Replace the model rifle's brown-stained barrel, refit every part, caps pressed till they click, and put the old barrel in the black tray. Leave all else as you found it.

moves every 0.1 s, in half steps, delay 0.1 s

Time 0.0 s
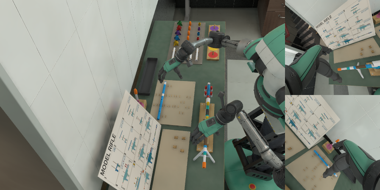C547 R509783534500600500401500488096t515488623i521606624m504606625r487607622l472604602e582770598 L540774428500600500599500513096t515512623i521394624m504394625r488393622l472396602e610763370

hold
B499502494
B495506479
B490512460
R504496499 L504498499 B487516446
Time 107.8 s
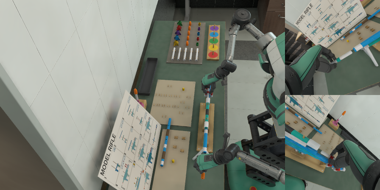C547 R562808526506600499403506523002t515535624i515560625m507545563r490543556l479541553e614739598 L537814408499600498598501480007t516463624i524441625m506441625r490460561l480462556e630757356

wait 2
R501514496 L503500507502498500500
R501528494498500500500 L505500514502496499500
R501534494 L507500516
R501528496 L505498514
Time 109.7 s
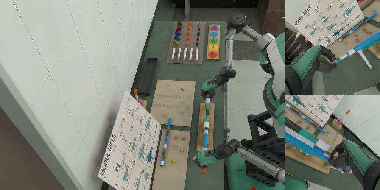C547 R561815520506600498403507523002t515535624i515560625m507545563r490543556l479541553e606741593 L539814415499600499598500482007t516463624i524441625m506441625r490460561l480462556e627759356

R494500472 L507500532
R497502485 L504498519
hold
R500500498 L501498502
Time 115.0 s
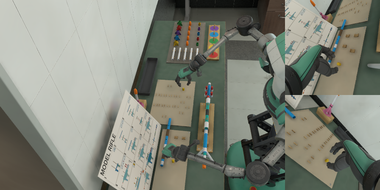C547 R531840576500600500400500504037t515521625i523573626m506573626r490540566l479539559e626757607 L501842441500600499556500417036t515478625i524428625m506428625r490460566l479461560e588785384

R497528505 L498514500
R500516500 L500510498
R502506500
hold
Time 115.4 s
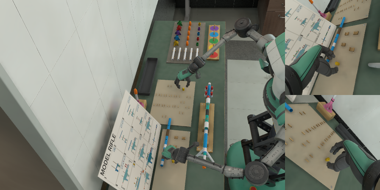C547 R530846577500600500400500503036t515521625i523573626m506573626r490540566l479539559e624759606 L501846441499600499556500417036t515478625i524428625m506428625r490460566l479461560e587787386

hold
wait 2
R502512500498502500500t500505500i500494500m500495500 L500510500t500493500i500505500m500505500
R503524503 L500522500
R503530503t500505500i500494500m500494500 L502528500t500494500i500505500m500505500
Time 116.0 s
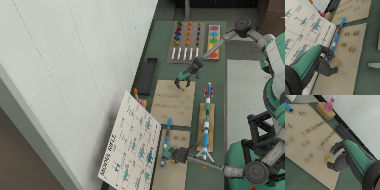C547 R530846577500600500400500504034t515522625i523571626m506572626r490540566l479539559e624760606 L501847441499600499556500417033t515477625i524429625m506429625r490460566l479461560e587787386

R502524500500500502500t500505500i500494500m500494500 L502522500t500494500i500505500m500505500
R502518499t500505500i500494500m500494500 L500516498t500495500i500505500m500505500
R502510499t500505500i500494500m500494500 L500508500t500494500i500505500m500505500
Rt500505500i500494500m500494500 Lt500494500i500505500m500505500
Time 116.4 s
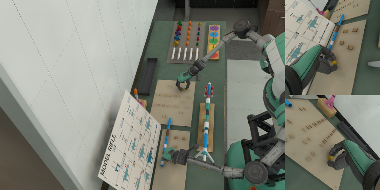C547 R531852578500600499400500505019t515529625i523563626m506563626r490540566l479539559e623762606 L501851441499600499556500417018t515469625i524436625m506436625r490460566l479461560e587789387

R500500500t500505500i500494500m500494500 Lt500494500i500505500m500505500
Rt500505500i500493500m500494500 Lt500494500i500505500m500505500
Rt500501499m500499499 Lt500497499i500501500m500501500
R500500500t500508498i499496498m500497498 Lt501490497i499503499m500503498r500500499l500500499
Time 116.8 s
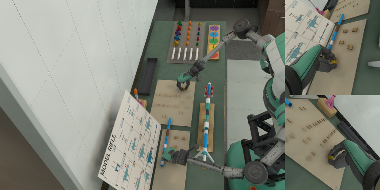C547 R531852578500600499400500505009t515533625i524557626m506557626r490540566l479539559e623762606 L501852441499600499556500417009t515464626i524441626m506440626r490460566l479461560e587789387

Rt501515495i499495497m500494497r500500497l500500498 Lt501484494i499506497m500507496r500500497l501500497
Rt502517495i499494497m500493497 Lt502482493i498509497m500509496
Rt501513496i499495498m500494497r500500497l501500497 Li498509497r500500497l501500497
Rt501511496i498494498r500500497 Lm499509496r500500497l501500498
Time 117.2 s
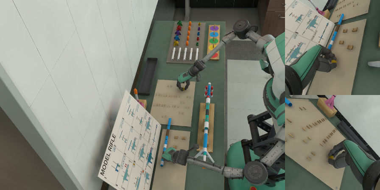C547 R531852578500600499400500505006t515535624i524555626m506557626r490540564l479539558e623762606 L501852441499600499556500417006t516462625i524441625m506440625r490460564l479461557e587789387

Rt501512496m499493497r500500497l501501498 Lt501484494r500500497l500500498
Rr500500497l500500498 Lr500500497l500500498
Rr500500497l500500498
Rt501513496i499493497l500500498 Lr500499497l500499498
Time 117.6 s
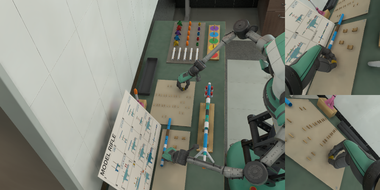C547 R531852578500600499400500505006t515535624i523556626m506557625r490540560l479540555e623762606 L501852441499600499556500417006t516462624i524441626m506441625r490460560l479461555e587789387

R500486500r500501497l500501498 L502488500
R500466498t501514495l500501498 L502464500
R506444483500496500500m500493496 L515438508r499499498l500499498e506472477
R514430458500490500500m500492496r499501499l500501499 L535418518e512464466
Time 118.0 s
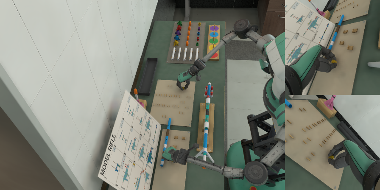C547 R531849578500600499400500504005t515535624i524555625m506557625r490541557l479540552e624761606 L501849441499600499556500417006t516462624i524441626m505441625r490459558l479460553e588788386

R520422435500484500500t501514495l500501499 L553410529e517464461
R522422423500482498500t501516495i498493497m500491496r499502499 L560406533t500484494r500498499e517466463
R523424419500482498500 L562408535
R524422417500480498500 L559406537
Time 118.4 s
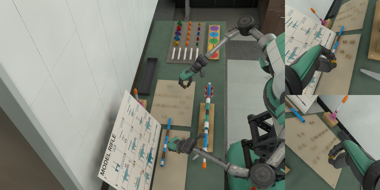C547 R534835566500600499400500495005t515536624i524555625m506557625r490542556l478542551e628757608 L510832446498600499556500417006t515462624i524441626m505441625r490458556l478459551e591781379

R524422417500480500500 L559406537500502498500
R524422417500480500500 L562406535
R526422418499480498500 L562406535
R524420417499480498500e480466491 L562404535
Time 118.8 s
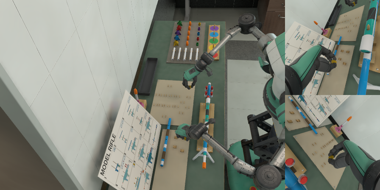C547 R539819550500600500402500482005t515536624i524555625m507557625r490543556l478542551e628754607 L522813454499600499556500417005t515462624i524441626m505441625r490457556l478459551e593775375

R524422417500480500500 L563408538
R524422417500480500500 L566414540
R526426416499480498500 L574432544
R525426413499480498500 L581454550e488480507
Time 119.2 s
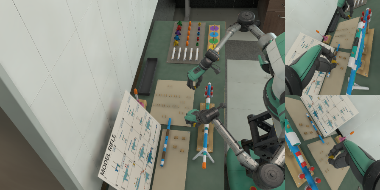C547 R544804533500600500405500468005t515536624i524555625m507557625r490543556l478542551e623747605 L535795462499600499556500417005t515461624i524441626m505441625r490457556l478459551e592770375

R528436408500480500500 L572486544
R532448401500480500500e457458465 L550514530
R535468397500482500500e452460458 L527526517
R533482397498482500500e450464451 L509520506
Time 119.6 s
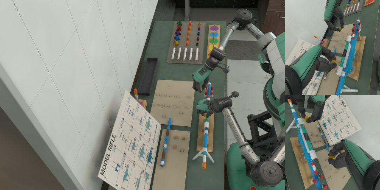C547 R550791515500600501411501455005t515536624i524555625m507557625r490543556l478542551e615739599 L548790470499600499556500417005t515461624i524441626m505441625r490457556l478459551e590768376

R529502414498484500500e455480456 L502510500
R519520445 L500504500
R510528474498496500500
R504520491
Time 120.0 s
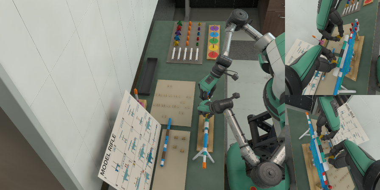C547 R556790498501600501416501446005t515536624i524555625m507557625r490543556l478542551e607734591 L550793471500600499556500417005t515461624i524441626m505441625r490457556l478459551e590769376

R500510498
R500504500500500500500
hold
hold
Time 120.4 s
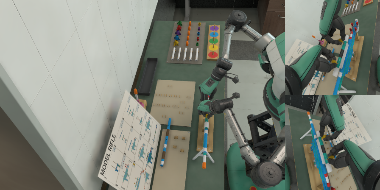C547 R556793497501600500416501446005t515536624i524555625m507557625r490543556l478542551e605735590 L550794471500600499556500417005t515461624i524441626m505441625r490457556l478459551e590769376

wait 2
R501506502500502500500 L500506500
R503514505 L500514498
R503516505t502516494i498493498m499490495 L502516499500502500500
R501514502 L502510499
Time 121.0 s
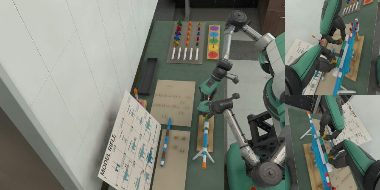C547 R557795498501600500416501446005t515536624i524555625m507557625r490543556l478542551e605736590 L550795471500600499556500417005t515461624i524441626m505441625r490457556l478459551e591770375

R500510500 L500504500t500485494i498510496
R500508500
hold
hold
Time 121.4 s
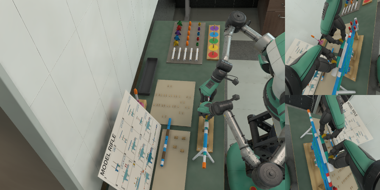C547 R557797498501600500415501447005t516536624i524556626m506557625r490543556l478542551e605737591 L550796471500600499555500416006t514462624i523442625m505441625r490457556l478459551e591770375

hold
hold
hold
hold
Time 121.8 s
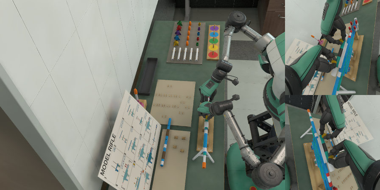C547 R557797498501600500415501447005t516536624i524556626m506557625r490543556l478542551e605737591 L550796471500600499555500416006t514462624i523442625m505441625r490457556l478459551e591770375

hold
hold
hold
Rt500515495
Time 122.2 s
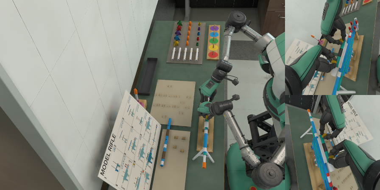C547 R557797498501600500415501447005t516536624i524556626m506557625r490543556l478542551e605737591 L550796471500600499555500416006t514462624i523442625m505441625r490457556l478459551e591770375

R500502500t500518493i498490496m499489495 L500502500t502481493m500509495
R500508500t500520492i498489495m499488494 L500508500t503479492i498511496m500511495
R500516500t501521492 L500516500t503478491
R502518500 L500518500
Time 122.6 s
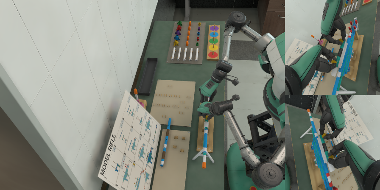C547 R557798498501600500415501447004t516536624i524555625m506557625r490543556l478542551e605737591 L550797471500600499555500416005t514462624i523442625m505441625r490457556l478459551e591771375

R502518500t501521491i497491497m500488494 L500518500
R502516500 L500516500
R500514500 L498514500
R500516502 L498514500
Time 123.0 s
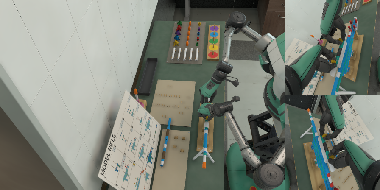C547 R557799498500600500415500447004t516536624i524554625m506557625r490543556l478542551e605738591 L550799471499600500555500416004t515462624i524443625m505442625r490457556l478459551e592771375

hold
L498514500
hold
R500516502
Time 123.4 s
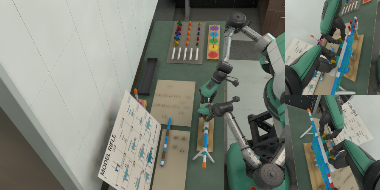C547 R557799498500600500415500447004t516536624i524554625m506556625r490543556l478542551e605738591 L550799471499600500555501416004t515462624i524443625m505443624r490457556l478459551e592771375

hold
hold
hold
hold
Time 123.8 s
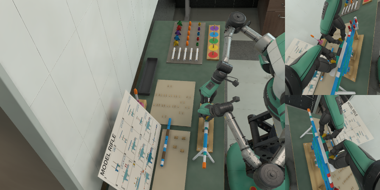C547 R557799498500600500415500447004t516536624i524554625m506556625r490543556l478542551e605738591 L550799471499600500555501416004t515462624i524443625m505443624r490457556l478459551e592771375

R500508502 L498508500
R500502502 L498502500
R500500502 L498500500
R500498500 L498498501i497512495
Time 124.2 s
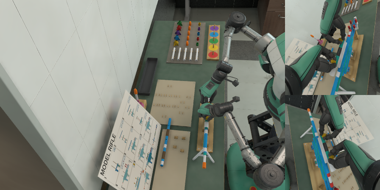C547 R557799498500600500415500447004t516536624i524554625m506557625r490543556l478542551e605738591 L550799471499600500555500416004t515461624i524442625m505442625r490457556l478459551e592771375

hold
L500498500
hold
hold
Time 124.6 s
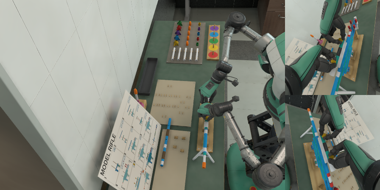C547 R556799498501600500415501447004t516536624i524554625m506557625r490543556l478542551e605738591 L550799471500600499555500416004t515461624i524442625m505442625r490457556l478459551e592771375

hold
hold
hold
hold
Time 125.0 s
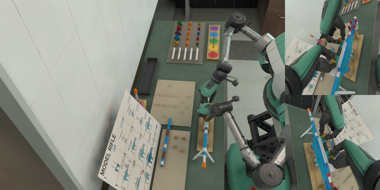C547 R557799498501600500415501447004t516536624i524554625m506557625r490543556l478542551e605738591 L550799471500600499555500416004t515461624i524442625m505442625r490457556l478459551e592771375

R502500500t500513496i498494498m500493497 L500500500t501487495i499507497m500506497
Rt500502500i500499500m500499500 Lt500498500i500501500m500501500
Rt500499500i500501500m500501500 Lt500501500i500499500m500499500
R500496500t500499500i500501500m500501500 L500496500t500501500i499498500m500498500
R500478500t500498499i500502499m500502499 L500476498t500501500i499498500m500498500
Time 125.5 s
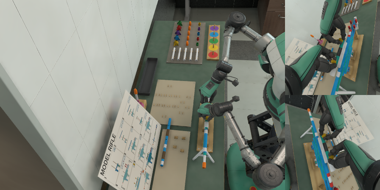C547 R557799498501600500415501447007t516535624i524556626m506558626r490543556l478542551e605738591 L550799471499600499555500416007t515463625i524441625m505442625r490457556l478459551e592771375

R496458499500502500500t500498499i500502499m500502499 L502454492t500502500i500498500m500497500
R484458496500504500500t500493500i500510500m500507500r500499502l500499502 L513442470t500509500i500493500m500493500r500502502l500501501
R471474493500508500500t500487500i500515500m500512500r500499504l500499503 L526444440t500514500i500488500m501488500r500501504l500501503
R458494488500512500500t500490501r501497505l501497504 L536450416i500491500r500502507l501502506
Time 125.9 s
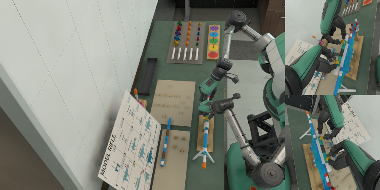C547 R555793498501600500415501448014t516531623i524560625m506562625r490542556l478541551e605736590 L551791469499600499555500416015t515467625i524437625m505437625r490457556l478459551e592769374

R448510486500516500500m500506500r500499506l501499505 L540454402500500498500r500501506
R430532481500522500500e459498455 L540456399r500500504
R416550480500528500500r500501503l500500503 L542458403499500496500r500500502l500500503
R410566479500532500500r500500502 L535464420r500500502l500500502
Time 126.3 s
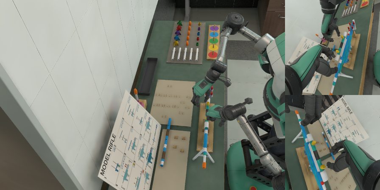C547 R545794495501600500410501457036t515521624i524572625m506572625r490540563l479539557e599735584 L559781451499600500555500417035t515478625i524428625m506428625r490459563l479461557e610762362

R412576481500534500500r500500502l500500502 L526472440l500500502
R414580482500534502500 L515484462r500500502
R415582484500534502500 L507492481r500501501
R418582483500534502500 L502496492
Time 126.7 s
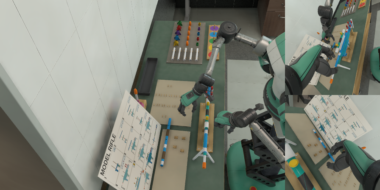C547 R527808491502600500402502479036t515521624i524572625m506572625r490541566l478539559e588741570 L565775438500600500555500417036t515479625i524428625m506428625r490459565l478461559e625756356

R418582483500534502500
R416580482500534502500
R418580483500534502500
R422584483500534502500
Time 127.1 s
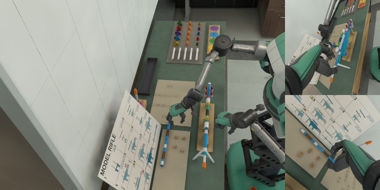C547 R510824487502600500400502502036t515521624i524572625m506572625r490541566l478539560e580751554 L565775437501600500555499417036t515479625i524428625m506428625r490460566l478461559e626756356

R431584486500530502500
R453576491500520502500e503576425
R476562496e508566459
R494540501e506544483
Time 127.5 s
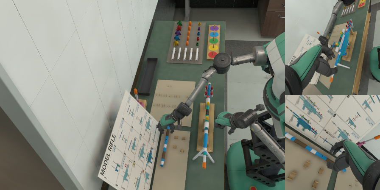C547 R496840484502600499402503522036t515521624i524572625m506572625r490541566l478539560e579766535 L565775437501600499555499417036t515479625i524428625m506428625r490460566l478461559e626756356

R500522502e503524497
Re500510500
hold
hold
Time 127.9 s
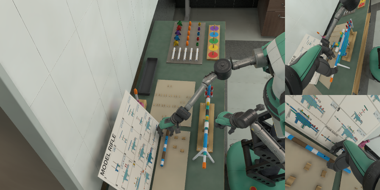C547 R495846484501600499403502522036t515521624i524572625m506572625r490541566l478539560e580772533 L565775437501600499555499417036t515479625i524428625m506428625r490460566l478461559e626756356

R500500500 L500500500
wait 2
R502512500501500502500t500505500i500496500m500495500
R502524500503502503500e506526493
R502530500503502503500t500505500i500496500m500495500e508534492
